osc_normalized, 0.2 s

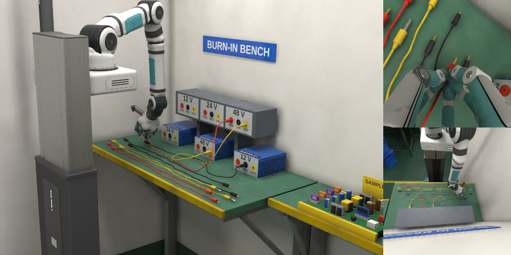R 457 309 70, 9 64 -76, 91 -36 -20, 7, tips 0 -10 146, 10 -3 146, 6 8 145, -6 12 146, -11 -6 146. Base. Camera -895 -1759 752, 60 76 -25, 78 -62 1

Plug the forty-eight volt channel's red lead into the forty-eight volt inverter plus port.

[0.030, -0.141, 0.083, 0.007, -0.011, -0.214, 1.00, 0.000, 0.000, 0.000, 0.000, 0.000, 0.000, 0.000, 0.000, 0.000, 0.000, 0.000, 0.000, 0.000, 0.000, 0.000, 0.000, 0.000, 0.000]
